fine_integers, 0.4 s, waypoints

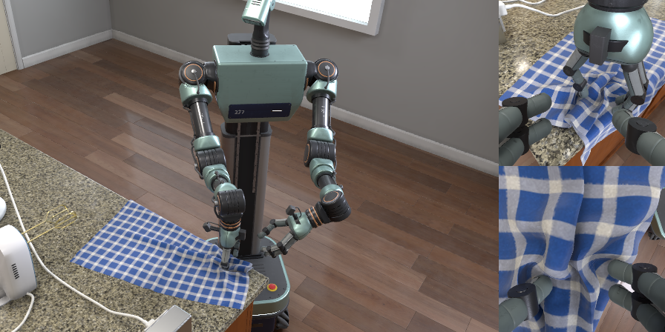R 622 -171 934, -5 2 -100, -92 39 5, 46, tips 0 -33 145, 12 29 147, -12 30 147. L 654 -72 1024, 2 -86 -50, -100 -2 0, 50, tips 0 34 145, 12 -33 147, -12 -33 147. Camera 1742 -362 2061, -81 17 -56, 17 98 6
62169,-17095,93376,17224,-25941,-679,4592,0,-3341,14534,1152,2930,14670,-1151,2991,14673,65393,-7182,102414,16072,-15713,9285,4976,0,3399,14536,1152,-3297,14707,-1152,-3278,14675

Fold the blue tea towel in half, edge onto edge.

63280,-17713,93343,16821,-26229,-575,6423,0,-4505,14527,1151,3684,14694,-1151,3739,14632,65430,-7198,102372,16074,-15713,9279,4986,0,3419,14537,1151,-3315,14703,-1151,-3292,14670
